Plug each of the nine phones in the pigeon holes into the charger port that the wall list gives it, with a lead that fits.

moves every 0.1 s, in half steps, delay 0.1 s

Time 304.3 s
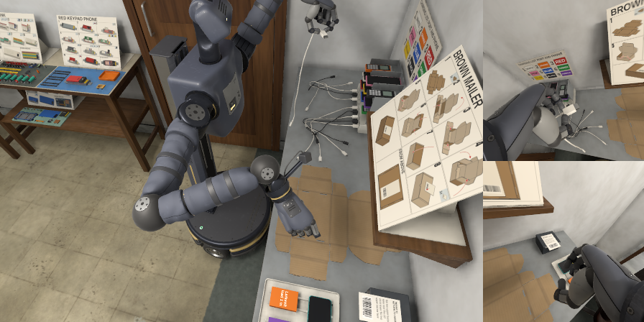C551 R534689346531594514542500409013t517528606i517567608m506543574r490540566l478539560e431662343 L556621477505597478403500476004t519467606i519441608m506455562r490457556l478458551e536599559

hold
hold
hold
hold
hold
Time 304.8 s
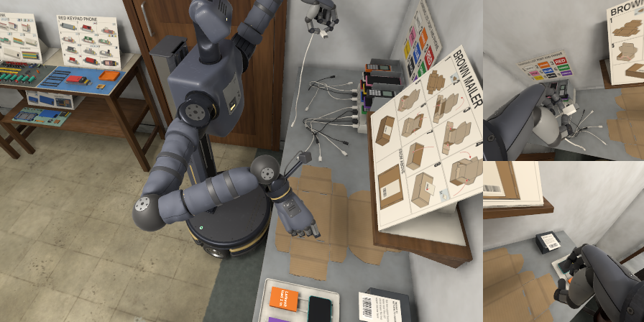C551 R534689346531594514542500409013t517528606i517567608m506543574r490540566l478539560e431662343 L556621477505597478403500476004t519467606i519441608m506455562r490457556l478458551e536599559

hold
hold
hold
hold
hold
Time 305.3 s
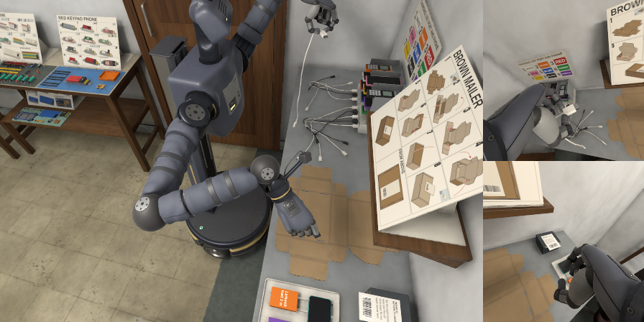C551 R534689346531594514542500409013t517528606i517567608m506543574r490540566l478539560e431662343 L556621477505597478403500476004t519467606i519441608m506455562r490457556l478458551e536599559

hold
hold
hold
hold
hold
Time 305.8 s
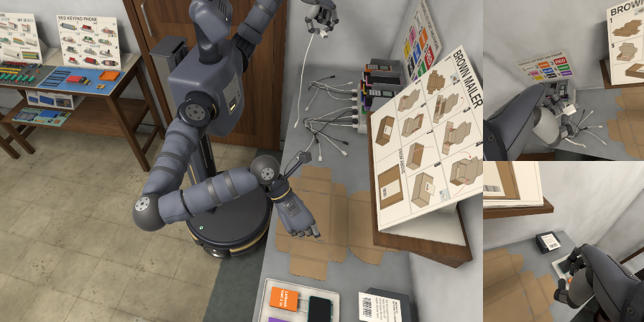C551 R534689346531594514542500409013t517528606i517567608m506543574r490540566l478539560e431662343 L556621477505597478403500476004t519467606i519441608m506455562r490457556l478458551e536599559

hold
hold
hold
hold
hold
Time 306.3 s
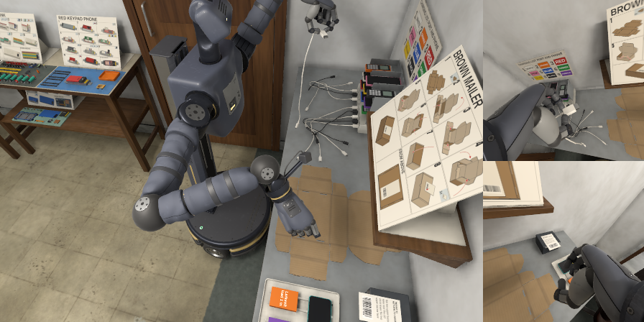C551 R534689346531594514542500409013t517528606i517567608m506543574r490540566l478539560e431662343 L556621477505597478403500476004t519467606i519441608m506455562r490457556l478458551e536599559

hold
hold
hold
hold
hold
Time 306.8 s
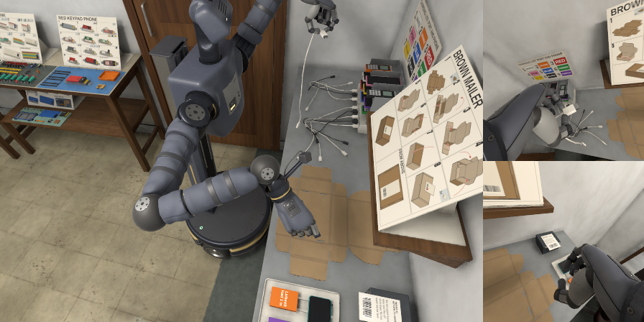C551 R534689346531594514542500409013t517528606i517567608m506543574r490540566l478539560e431662343 L556621477505597478403500476004t519467606i519441608m506455562r490457556l478458551e536599559

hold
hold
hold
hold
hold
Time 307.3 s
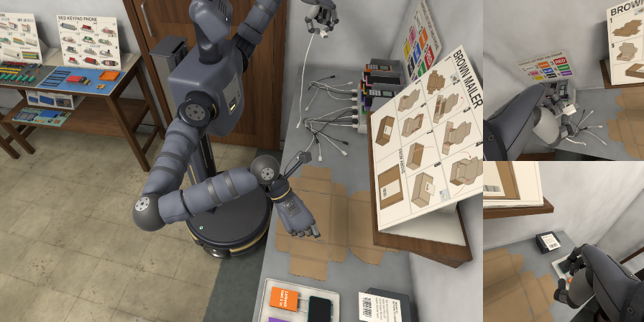C551 R534689346531594514542500409013t517528606i517567608m506543574r490540566l478539560e431662343 L556621477505597478403500476004t519467606i519441608m506455562r490457556l478458551e536599559

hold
L500502500
L501518496
L504536491500498500500
L505546488
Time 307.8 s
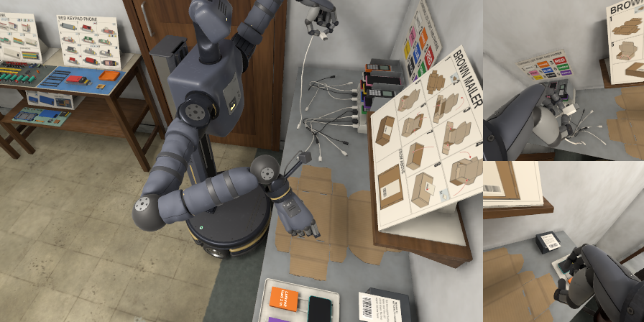C551 R534689346531594514542500409013t517528606i517567608m506543574r490540566l478539560e431662343 L556624477505597478403500476004t519467606i519441608m506455562r490457556l478458551e537599558

L505548488
L505548488500498500500
L506548490
L505552495500494500500e507506496
L503556503500488500500
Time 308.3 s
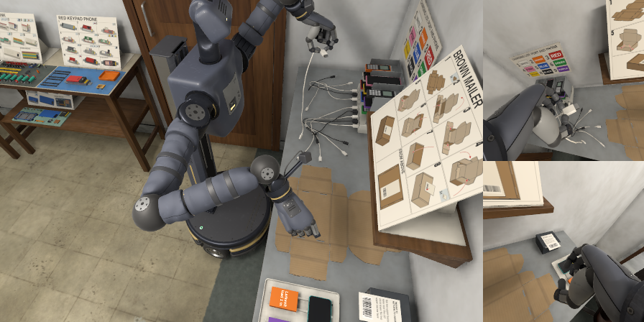C551 R534689346531594514542500409013t517528606i517567608m506543574r490540566l478539560e431662343 L557637474506597478403500474004t519467606i519441608m506455562r490457556l478458551e541602557

L501554512500482500500
L501554520500478500500
L501554531500476500500
L503554540500474500500
L507552548500470500500
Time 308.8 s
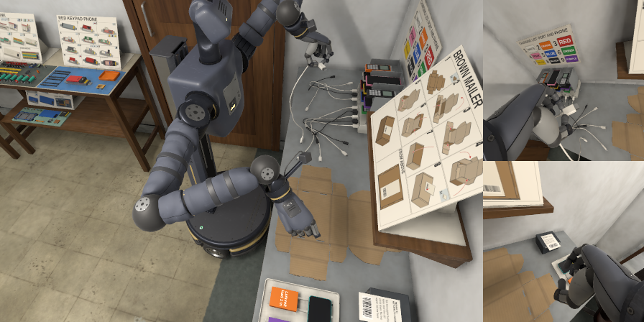C551 R534689346531594514542500409013t517528606i517567608m506543574r490540566l478539560e431662343 L558652479510597479410500456004t519467606i519441608m506455562r490457556l478458551e543604557

L510550553500468500500e501510520
L511550557502468501500t500491496e501512522
L510550559502468501500t500490496i502511494e493506524
L513554563502468501500t500491496i502510494e489504525
L515554564500466500500t500489495i502512493e496512526
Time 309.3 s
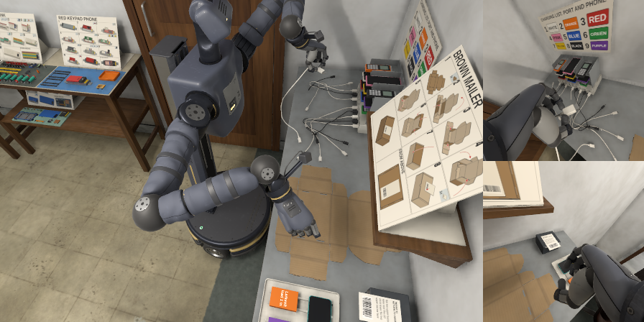C551 R534689346531594514542500409013t517528606i517567608m506543574r490540566l478539560e431662343 L561666494515597483427500432004t519467606i519441608m506455562r490457556l478458551e543607562

L520558567500466502500t501487494i502514491e504526526
L524562568502466501500i501513492e511536528
L528566567502466501500t501490495i501511493
L532566566502468501500t501488494i502513492
L536568564502472500500t501486493i500514490
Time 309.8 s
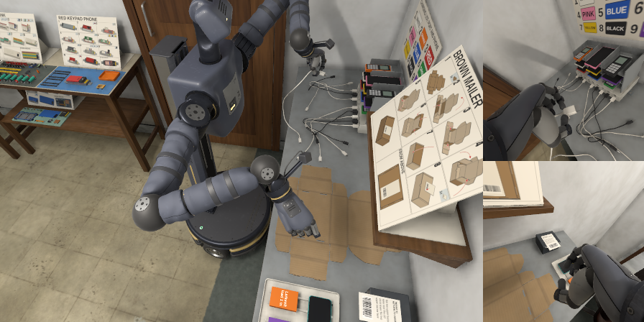C551 R534689346531594514542500409013t517528606i517567608m506543574r490540566l478539560e431662343 L568683512518598489452499412004t518467607i519441608m506455562r490457556l478458551e544615571

L540570558500474498500t502484492i504516490
L545572553499478496500t502482490i504517488
L550572548499484494500t502480489i504519487
L555572540498488490500
L558572536497490488500e511564520
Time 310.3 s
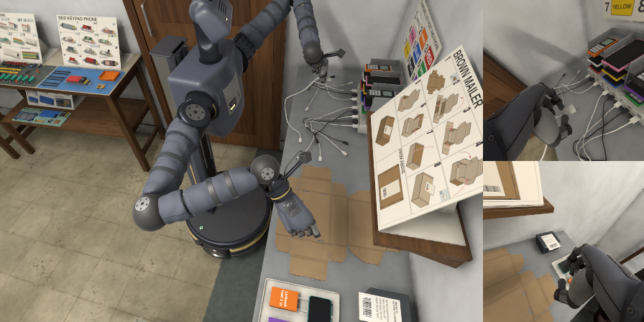C551 R534689346531594514542500409013t517528606i517567608m506543574r490540566l478539560e431662343 L580702527522597492470499405004t518467607i518441608m506455562r490457556l478458551e547629579

L560572535497492488500e508580527
L562574535497494488500e507576519
L563574532497496486500e502568518
L563572532497498486500e501564512
L557574534497498486500e501552506
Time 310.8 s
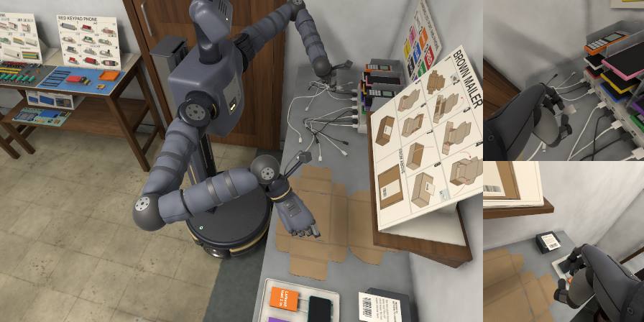C551 R534689346531594514542500409013t517528606i517567608m506543574r490540566l478539560e431662343 L597722536533594492477500403004t518467607i519441608m506455562r490457556l478458551e549648584

L553580535497500488500e501552504
L549586534500504490500
L547586532500506490500
L548576521498506492500
L551564508499504494500
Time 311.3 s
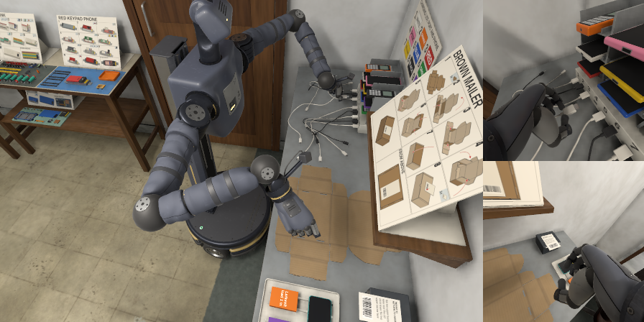C551 R534689346531594514542500409013t517528606i517567608m506543574r490540566l478539560e431662343 L611745546541591490475501403004t518467607i519441608m506455562r490457556l478458551e550660584

L553548498
L547534491
L529516491
Lt502479487
L501498498t502481489i504518489
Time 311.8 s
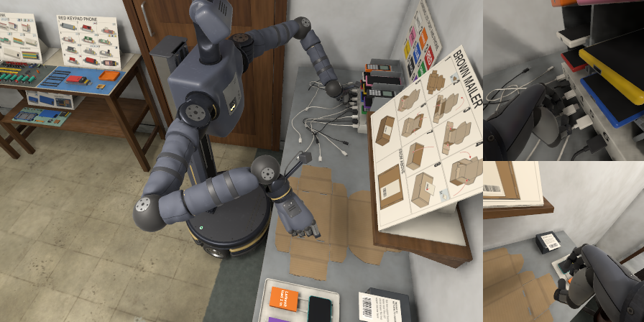C551 R534689346531594514542500409013t517528606i517567608m506543574r490540566l478539560e431662343 L621755545542590490474501403004t518467607i519441608m506455562r490457556l478458551e555665577

Lt502479488i504520487
Lt502481489i504518488
Lt501485492i503515491
L502500500t501490495i502511494m500500499r500499499
L504500501504502499500
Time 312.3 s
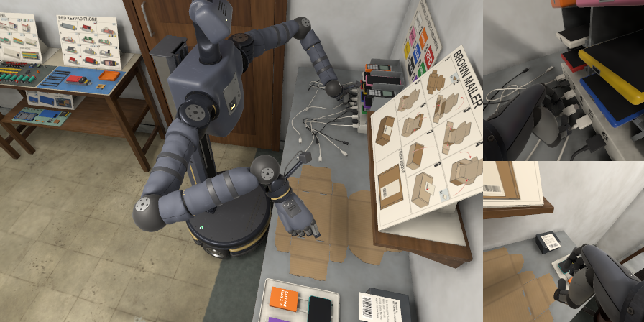C551 R534689346531594514542500409013t517528606i517567608m506543574r490540566l478539560e431662343 L621754545542590489474501403004t518467607i519441609m506455562r490457556l478458551e555665577

L506498501506502499500
L506498501507502496500t501489494m500500501
L506498499507502496500t501490495r500500501
hold
L502500500t502488494i503512493
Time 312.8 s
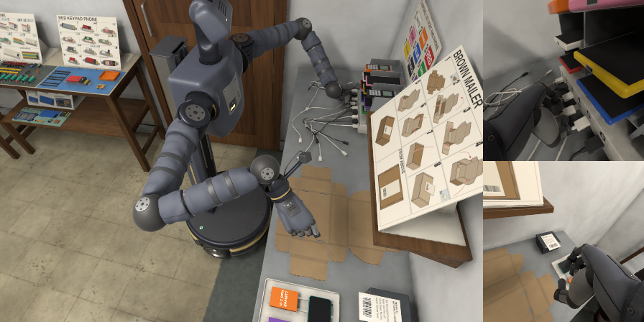C551 R534689346531594514542500409013t517528606i517567608m506543574r490540566l478539560e431662343 L623754545544589493472507404004t517467607i518441609m506455563r490456555l478458550e556666575

Lt502485493i503514492
Lt502484491i503516490
Lt503482490i502518489
Lt503485492i502515491m500500499r499500499
L500500500500496500500t502490495i502511494
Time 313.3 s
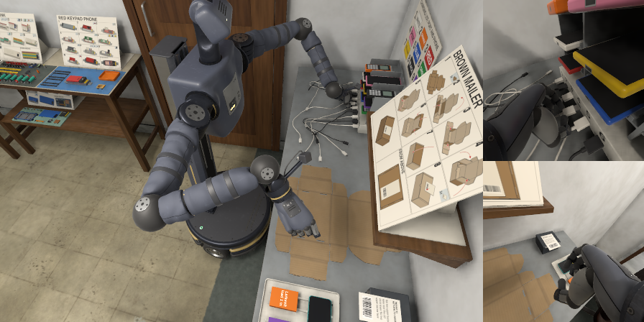C551 R534689346531594514542500409013t517528606i517567608m506543574r490540566l478539560e431662343 L623754545544589493472507404004t517467607i518441609m506455563r490456556l478458550e557666575

L500500500498492500500t502489495
L500500500498490500500t502488494i503512493
L500500500499488502500t501490495i502511494
L500500500500490502500t502490495m500500501
L500502500500490500500
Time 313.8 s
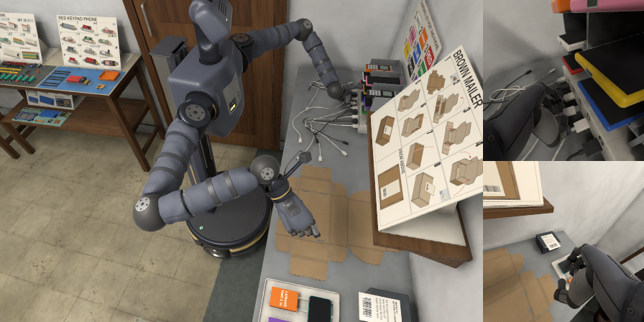C551 R534689346531594514542500409013t517528606i517567608m506543574r490540566l478539560e431662343 L623754545544590496480505402004t516467607i519441609m506455562r489457555l478458550e557666574

L498502500498490500500
L500500500498490500500
L500500500498490500500
L500500500500490500500
hold
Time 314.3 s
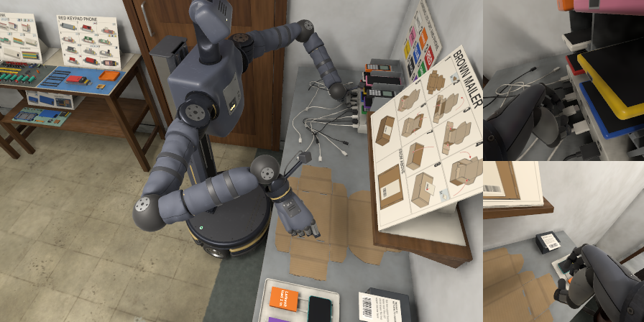C551 R534689346531594514542500409013t517528606i517567608m506543574r490540566l478539560e431662343 L622754546544590498488504401004t517467607i518441609m506455563r489457555l478458550e558667572

hold
hold
hold
L504500499500508500500
L505500497502516500500
L508498498502512500500
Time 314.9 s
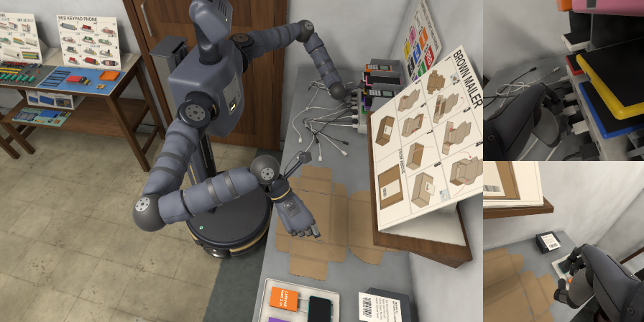C551 R534689346531594514542500409013t517528606i517567608m506543574r490540566l478539560e431662343 L623754545544590498486504401004t517467606i518441609m506455563r489457555l478458550e559667572

L508498498e501494498
L508500498e504494493
L508500498t501489495
L508498498t502487493i503513492
L509496496t503485492i503515491
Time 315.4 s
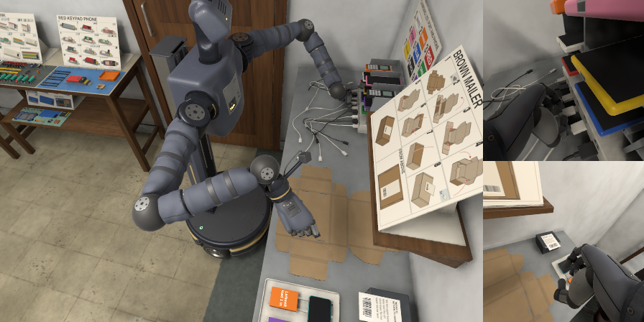C551 R534689346531594514542500409013t517528606i517567608m506543574r490540566l478539560e431662343 L624754545544590497482505402004t516467606i518441609m506455563r489457555l478458550e559666572

L509496496t503483491i503517489
L511494493t503482490i501519487
Lt504480489i503520486
Lt505480488
hold
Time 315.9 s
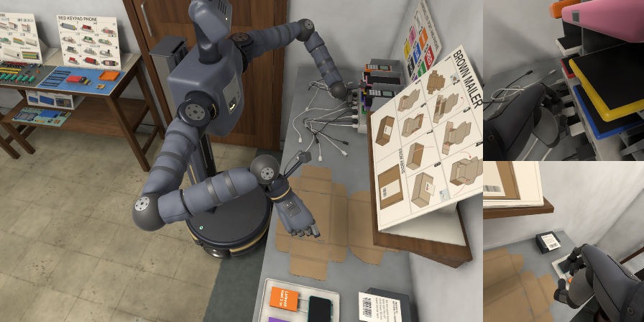C551 R534689346531594514542500409013t517528606i517567608m506543574r490540566l478539560e431662343 L625753545544590497483505402004t515466606i518441609m506455563r489457555l478458550e559665572

hold
L505500497498500500500
L507500496492500502500
L509500496490500500500
L511500493504502499500
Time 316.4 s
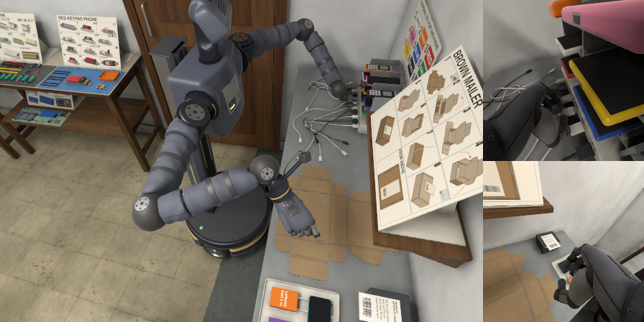C551 R534689346531594514542500409013t517528606i517567608m506543574r490540566l478539560e431662343 L625753545543590494483502401004t516466606i518441609m506455563r489457555l478458550e558665572

L510500491518502498500
L510500491504500499500
L513500493484500502500
L513498495488502501500
L511498493504502499500
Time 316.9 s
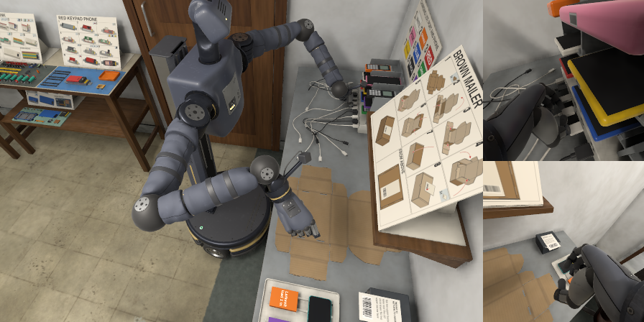C551 R534689346531594514542500409013t517528606i517567608m506543574r490540566l478539560e431662343 L625753545543590494483501401004t516466606i518440609m506455563r489457555l478458550e559666572

L511500493508500498500
hold
hold
hold
L509500494t503484492i504517490
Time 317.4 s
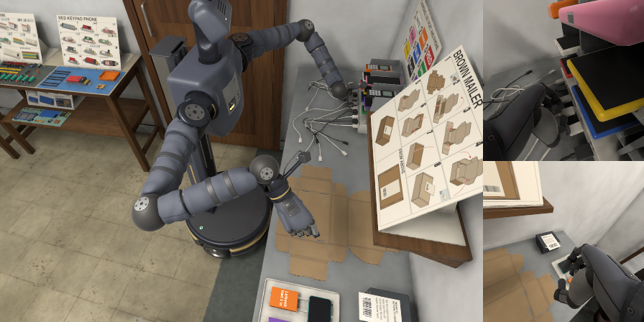C551 R534689346531594514542500409013t517528606i517567608m506543574r490540566l478539560e431662343 L625753545544590497483505402004t516466606i518440609m506455563r489457555l478458550e559666571

L507500496t501494498i501506497
L503500497t500501500i500499500
L501500498t500503500i500498500
Lt500504501i499497500
Lt500505500i499497499
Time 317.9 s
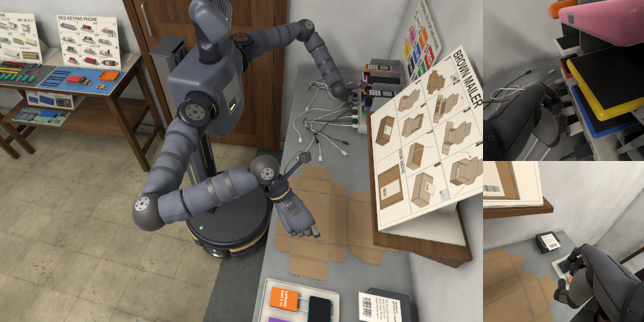C551 R534689346531594514542500409013t517528606i517567608m506543574r490540566l478539560e431662343 L625753544544590496483505402006t515467606i518438610m506455563r489457555l478458550e559666571

L496500501498504500500t501504501i500497500
L492502502496506499500t501504501
L488504503494506499500
L488502503494506499500t500501500
L492500502496504499500
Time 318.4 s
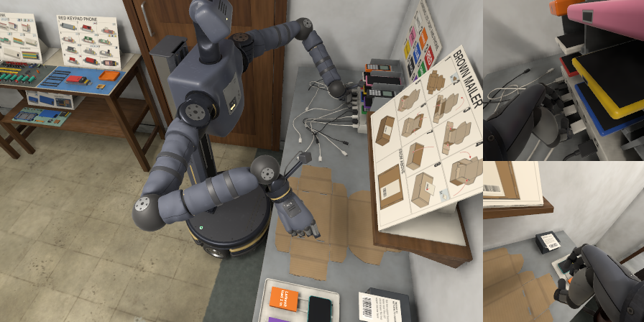C551 R534689346531594514542500409013t517528606i517567608m506543574r490540566l478539560e431662343 L624753544544589491479501402012t516472606i518435609m506455563r489457555l478458550e557665574

Lt501498500i500500499m500501505r500502504l500501504
Lm500501506r500501503l500501503
Li500501499m500500506r500502507l501502506
Lt501497500i501505499m500500508r501502508l501502507
L500502502t501496500i501506499
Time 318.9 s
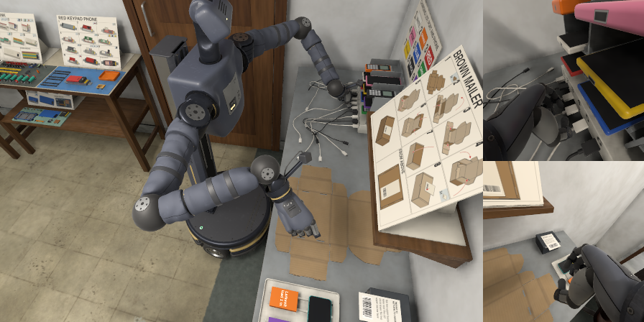C551 R534689346531594514542500409013t517528606i517567608m506543574r490540566l478539560e431662343 L623753545544589490478500403010t517470606i518436608m506456569r490459561l478460555e556665576

L502504501500498500500i501506500
Lt500497500i500505500m500500501r500500501
Li500505500
Lt500502499i500501499
L502500500t501493496i502509495m500500498r500500498l500499498
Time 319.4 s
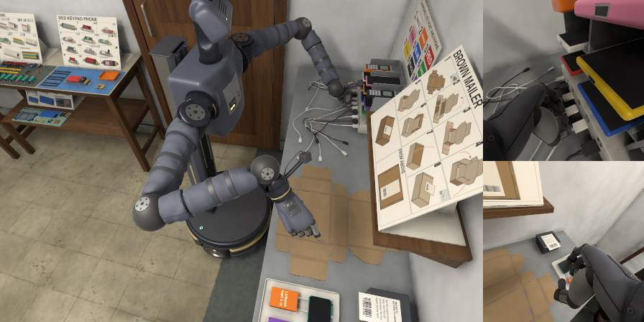C551 R534689346531594514542500409013t517528606i517567608m506543574r490540566l478539560e431662343 L623753545544589490478500402003t517467607i518442609m506456574r490460566l479461560e556665576

L504500499t502485491i503515490m500500497r500500497l501500497
L507498496t503479488i504519487m500500497l501500497
L511498495m500500497r500500497l501499497
L515498494i504520486m500500497r500500497l501500497
L517498494m500500497l500500498
